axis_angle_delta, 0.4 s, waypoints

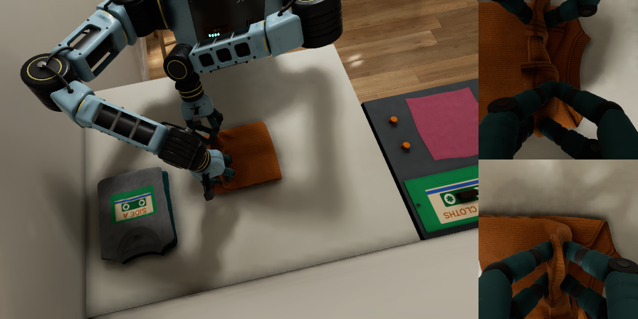R 486 -122 68, 1 30 -95, -3 -95 -30, 3, tips 18 -9 131, 19 10 130, -19 8 130, -19 -11 132. L 369 -140 77, 44 4 -90, -3 -100 -6, 0, tips 18 2 131, 19 -7 133, -19 -26 130, -19 -11 123. Base. Camera 716 -105 754, -35 5 -93, 24 97 -4

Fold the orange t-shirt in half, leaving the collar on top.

right position: 0.0 -0.4 -3.1; rotation: 0.92 -0.36 -0.11 0.3; gripper: 0.0; thumb: 0.0 2.8 -2.0; index: 0.0 -4.0 -3.1; middle: 0.0 -3.9 -3.1; ring: 0.0 4.2 -3.4
left position: 0.0 -0.5 -3.1; rotation: -0.69 0.09 -0.72 0.4; thumb: 0.0 -3.0 -2.3; index: 0.0 4.4 -3.8; middle: 0.0 3.6 -1.7; ring: 0.0 -2.4 -2.3
base: 0.0 0.0 0.0
